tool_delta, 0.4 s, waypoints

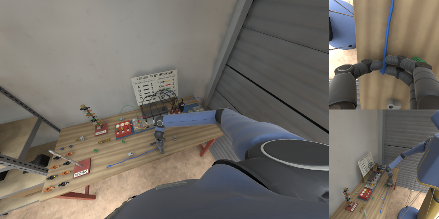R -44 1001 401, -1 100 0, -36 0 93, 4, tips 0 -15 157, 15 12 159, -15 13 160. Base. Camera 1011, 0 75 66, 100 0 0

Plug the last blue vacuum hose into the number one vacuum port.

R450492440500511499496t500513492i500488494m500487493 B500500499
